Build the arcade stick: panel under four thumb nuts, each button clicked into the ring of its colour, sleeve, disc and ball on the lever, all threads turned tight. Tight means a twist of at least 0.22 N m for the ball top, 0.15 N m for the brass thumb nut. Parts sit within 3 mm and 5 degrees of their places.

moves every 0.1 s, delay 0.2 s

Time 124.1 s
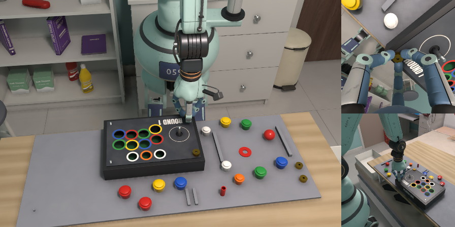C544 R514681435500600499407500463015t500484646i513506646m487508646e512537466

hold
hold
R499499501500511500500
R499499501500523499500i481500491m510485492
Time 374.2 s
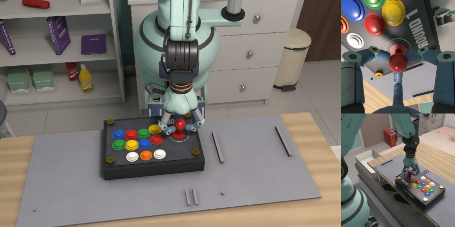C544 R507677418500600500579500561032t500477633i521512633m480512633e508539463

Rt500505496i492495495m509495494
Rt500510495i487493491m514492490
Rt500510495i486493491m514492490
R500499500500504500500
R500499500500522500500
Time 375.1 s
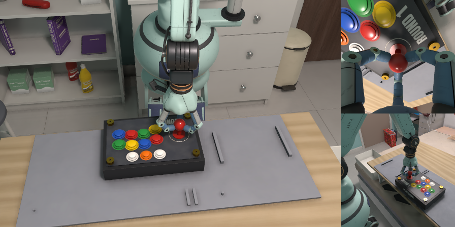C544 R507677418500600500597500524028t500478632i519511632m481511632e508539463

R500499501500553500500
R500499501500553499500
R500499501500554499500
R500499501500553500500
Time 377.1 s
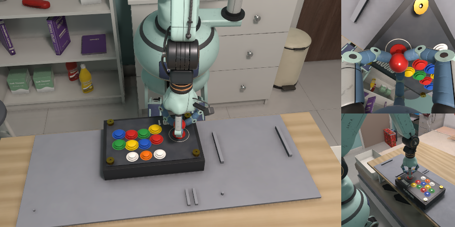C544 R507677419500600500407500463028t500478631i521508632m484514632e508539463

R500499500500514500500i482502491m509485491
R500499500500526500500
R500499500500532500500
R500499500500532500500i481503491m508484491
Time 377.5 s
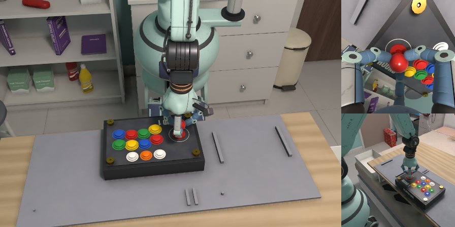C544 R507677419500600500403500475028t500478631i521508632m484514632e508539463

R500499500500532500500
R500499501500531500500i483502492m507481491
R501499501500520500500
Rt500508495i483503492m505479491
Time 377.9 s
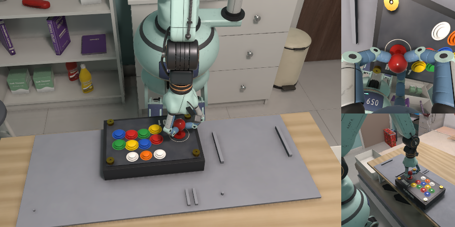C544 R507677418500600500402500520028t500478632i519509631m485516632e508540462

hold
hold
Rt500504498i493499497m503489497
R501497501t500501500i500499500m501500500
R501492501t500498500i502501500m498501500
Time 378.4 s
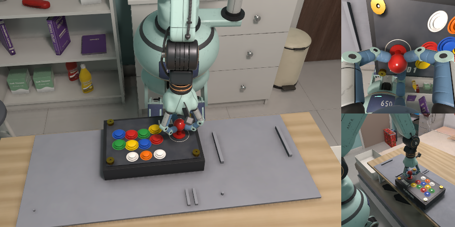C544 R507677418500600500405500531028t500478632i519509631m485517632e508540462

R501485501t500496499i503503499m496501499
R500476501t500490501i507507501m489503501
R500471501t500488508i516512514m481506513
R500463500t500486513m484504513
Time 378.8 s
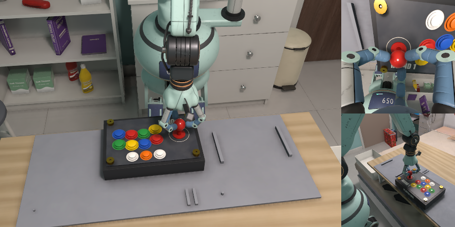C544 R508672418500600500405500532034t500475632i522510631m483518632e508538465

R500457500m488502510
R499450500m495499503
R499447500500500500500
R500456500
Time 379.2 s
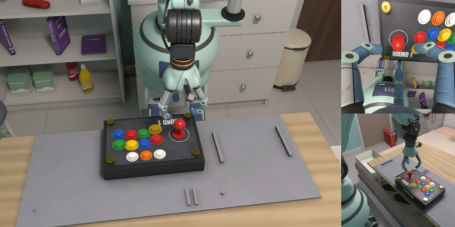C544 R507652418500600500405500532069t500459645i538521645m464523645e508528480

R500468500t500498500
R500484499
R500494499
hold
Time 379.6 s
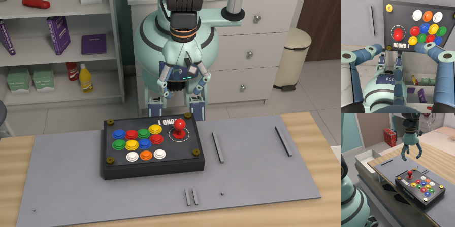C544 R507638418500600500405500532070t500458645i538521646m463522646e508524489

hold
hold
hold
hold
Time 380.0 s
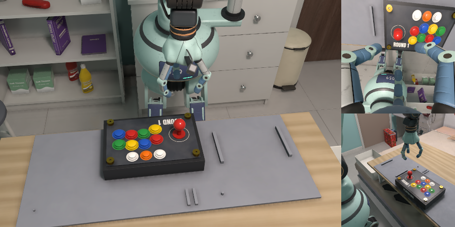C544 R507638418500600500405500532070t500457645i538521646m463522646e508524489

hold
hold
hold
hold
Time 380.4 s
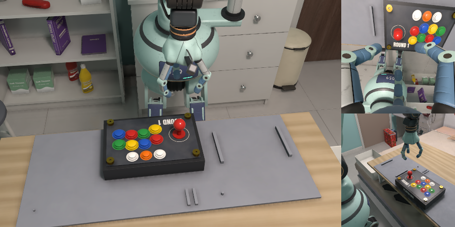C544 R507638418500600500405500532070t500457645i538521646m463522646e508524489

done
